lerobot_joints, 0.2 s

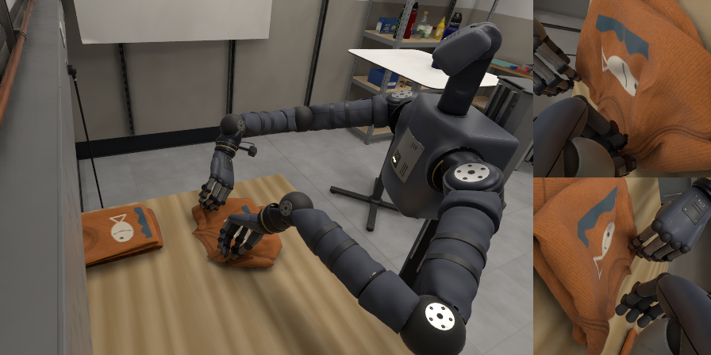R joints 72 13 -66 67 91 -58 -89, 654 65 57, 56 25 -79, -46 89 -4, 47, tips 15 15 124, 21 78 125, 4 77 125, -12 78 122, -28 80 109. L joints 62 58 -67 115 50 -59 -16, 567 227 27, 46 35 -81, -45 88 12, 0, tips 16 -41 124, 22 -54 127, 3 -49 126, -12 -46 122, -28 -49 109. Torso joints 549. Base. Camera 545 794 637, -5 -83 -55, -99 0 11
{"right_j1.pos": 71.7, "right_j2.pos": 13.5, "right_j3.pos": -65.5, "right_j4.pos": 67.0, "right_j5.pos": 91.2, "right_j6.pos": -58.0, "right_j7.pos": -89.1, "right_grip.pos": 49, "right_thumb_x.pos": 14.8, "right_thumb_y.pos": 15.4, "right_thumb_z.pos": 123.9, "right_index_x.pos": 21.2, "right_index_y.pos": 77.5, "right_index_z.pos": 125.4, "right_middle_x.pos": 3.7, "right_middle_y.pos": 77.4, "right_middle_z.pos": 125.1, "right_ring_x.pos": -12.5, "right_ring_y.pos": 78.3, "right_ring_z.pos": 121.6, "right_little_x.pos": -27.9, "right_little_y.pos": 80.4, "right_little_z.pos": 109.2, "left_j1.pos": 61.9, "left_j2.pos": 57.8, "left_j3.pos": -67.4, "left_j4.pos": 115.2, "left_j5.pos": 50.2, "left_j6.pos": -58.5, "left_j7.pos": -16.4, "left_grip.pos": 0, "left_thumb_x.pos": 15.8, "left_thumb_y.pos": -40.5, "left_thumb_z.pos": 123.9, "left_index_x.pos": 22.0, "left_index_y.pos": -54.2, "left_index_z.pos": 126.8, "left_middle_x.pos": 2.8, "left_middle_y.pos": -49.0, "left_middle_z.pos": 125.5, "left_ring_x.pos": -12.2, "left_ring_y.pos": -46.5, "left_ring_z.pos": 121.5, "left_little_x.pos": -28.0, "left_little_y.pos": -48.7, "left_little_z.pos": 109.4, "t1.pos": 549.4, "forward.pos": 0.0, "left.pos": 0.0, "turn_left.pos": 0.0}

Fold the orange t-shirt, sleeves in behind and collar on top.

{"right_j1.pos": 70.7, "right_j2.pos": 13.4, "right_j3.pos": -65.5, "right_j4.pos": 66.5, "right_j5.pos": 91.1, "right_j6.pos": -57.4, "right_j7.pos": -90.1, "right_grip.pos": 49, "right_thumb_x.pos": 15.2, "right_thumb_y.pos": 14.9, "right_thumb_z.pos": 124.8, "right_index_x.pos": 21.1, "right_index_y.pos": 78.0, "right_index_z.pos": 125.7, "right_middle_x.pos": 3.9, "right_middle_y.pos": 78.1, "right_middle_z.pos": 125.8, "right_ring_x.pos": -12.6, "right_ring_y.pos": 77.6, "right_ring_z.pos": 121.8, "right_little_x.pos": -27.8, "right_little_y.pos": 80.4, "right_little_z.pos": 109.2, "left_j1.pos": 61.9, "left_j2.pos": 57.8, "left_j3.pos": -67.4, "left_j4.pos": 115.2, "left_j5.pos": 50.3, "left_j6.pos": -58.5, "left_j7.pos": -16.5, "left_grip.pos": 0, "left_thumb_x.pos": 21.7, "left_thumb_y.pos": -82.5, "left_thumb_z.pos": 97.5, "left_index_x.pos": 17.8, "left_index_y.pos": -23.0, "left_index_z.pos": 110.5, "left_middle_x.pos": 5.2, "left_middle_y.pos": -36.4, "left_middle_z.pos": 117.6, "left_ring_x.pos": -12.2, "left_ring_y.pos": -46.4, "left_ring_z.pos": 121.5, "left_little_x.pos": -27.9, "left_little_y.pos": -48.6, "left_little_z.pos": 109.4, "t1.pos": 549.4, "forward.pos": 0.0, "left.pos": 0.0, "turn_left.pos": 0.0}
